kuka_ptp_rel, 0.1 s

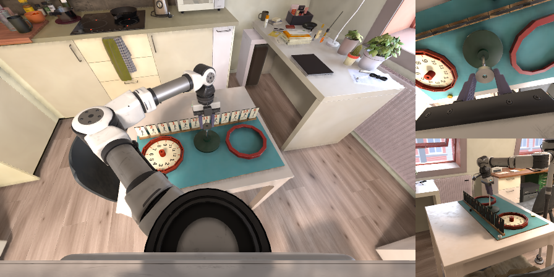R joints -53 91 92 103 79 93 -62, 702 4 895, -19 -4 -98, 20 -98 0, 40. Torso joints 641. Base. Head 0 54. Camera 243 0 1423, 59 0 -81, 0 -100 0

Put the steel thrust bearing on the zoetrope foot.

PTP_REL {A1 0.23, A2 -0.27, A3 0.35, A4 -0.44, A5 0.35, A6 -0.25, A7 0.25}
GRIP(30.1)
